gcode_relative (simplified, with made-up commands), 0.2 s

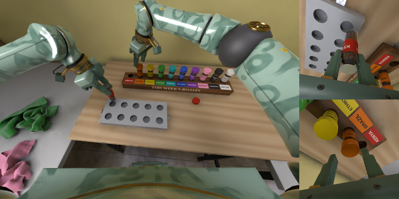R 610 52 134, 15 21 -97, -82 57 0, 48. L 437 176 122, 3 -34 -94, 100 8 0, 29. Base. Head 0 56. Camera 163 1 451, 56 0 -83, 0 -100 0

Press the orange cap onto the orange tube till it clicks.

T1 G91 G1 X-6.1 Y-28.1 Z8.4 A0.3 B-0.3 C0.1 S54.0
T2 G91 G1 X22.0 Y-8.0 Z4.2 A0.0 B-0.2 C0.0 S20.0
